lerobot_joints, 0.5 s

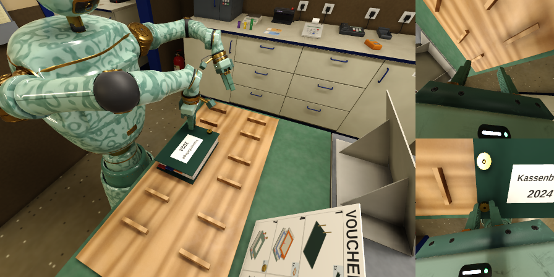R joints 112 -9 -110 87 129 -82 103, 393 109 76, 0 0 -100, 20 -98 0, 21. L joints 63 83 -51 129 96 -78 -70, 469 334 152, 52 -17 -84, -53 71 -47, 59. Torso joints 301. Base. Camera 702 -408 609, -29 63 -72, 90 43 2
{"right_j1.pos": 111.8, "right_j2.pos": -9.5, "right_j3.pos": -109.8, "right_j4.pos": 87.0, "right_j5.pos": 128.9, "right_j6.pos": -82.3, "right_j7.pos": 103.2, "right_grip.pos": 19, "left_j1.pos": 63.3, "left_j2.pos": 82.7, "left_j3.pos": -50.9, "left_j4.pos": 128.7, "left_j5.pos": 95.8, "left_j6.pos": -78.5, "left_j7.pos": -69.7, "left_grip.pos": 54, "t1.pos": 301.2, "forward.pos": 0.0, "left.pos": 0.0, "turn_left.pos": 0.0}

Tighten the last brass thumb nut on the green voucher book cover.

{"right_j1.pos": 111.9, "right_j2.pos": -9.4, "right_j3.pos": -110.1, "right_j4.pos": 87.1, "right_j5.pos": 128.8, "right_j6.pos": -82.3, "right_j7.pos": 103.4, "right_grip.pos": 44, "left_j1.pos": 63.3, "left_j2.pos": 82.7, "left_j3.pos": -50.9, "left_j4.pos": 128.7, "left_j5.pos": 95.8, "left_j6.pos": -78.4, "left_j7.pos": -69.7, "left_grip.pos": 54, "t1.pos": 301.2, "forward.pos": 0.0, "left.pos": -0.1, "turn_left.pos": 0.0}
